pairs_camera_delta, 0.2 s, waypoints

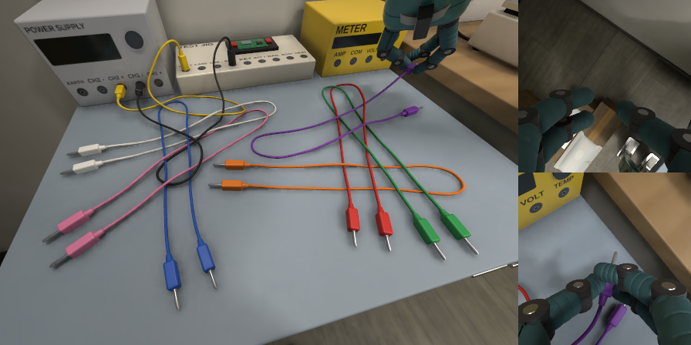R 261 -192 355, 46 22 86, 86 13 -50, 0, tips 0 -8 144, 12 -1 143, -12 13 148. L -496 -119 89, -33 53 78, 66 -45 60, 18, tips 0 18 146, 12 -18 147, -12 -17 147. Base. Head -15 52. Camera 236, 0 -61 -79

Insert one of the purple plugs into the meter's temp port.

R: position x=+11 y=-15 z=+10 rotation rx=-1.5 ry=-12.4 rz=-17.6 thumb thumb_x=+0 thumb_y=+19 thumb_z=-10 index index_x=+0 index_y=-9 index_z=-5 middle middle_x=+0 middle_y=-25 middle_z=-12 | L: position x=+0 y=+0 z=+0 grip=-1 thumb thumb_x=+0 thumb_y=+0 thumb_z=+0 index index_x=+0 index_y=-1 index_z=+0 middle middle_x=+0 middle_y=+0 middle_z=+0 | base forward=+0 left=+0 turn_left=+0.0 | head pan=+0.2 tilt=+0.0
